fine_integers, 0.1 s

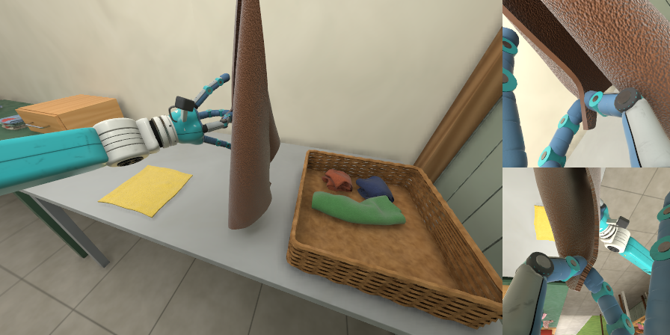R 539 24 607, -4 33 -94, -66 70 28, 0, tips 0 -8 120, 83 0 119, 0 3 117, -75 0 122. L 562 75 362, 60 -80 4, -80 -60 -1, 0, tips 0 5 120, 76 0 122, 0 -6 120, -84 0 118. Base. Head 3 35. Camera 164 4 501, 81 4 -58, 5 -100 0
53854,2388,60701,-10689,28203,5058,0,0,-824,12027,8290,0,11890,0,262,11716,-7539,0,12164,56238,7462,36232,16247,-8164,17038,0,0,479,11997,7573,0,12193,0,-557,12027,-8381,0,11833,0,0,0,501,6192

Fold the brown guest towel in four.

53759,2228,60742,-11063,27991,5009,0,0,952,10731,8548,0,11687,0,-1802,9942,-7575,0,12150,56141,8834,36776,17002,-8136,17247,0,0,-1312,10638,7623,0,12124,0,2224,9562,-8388,0,11829,-2,0,0,505,6187
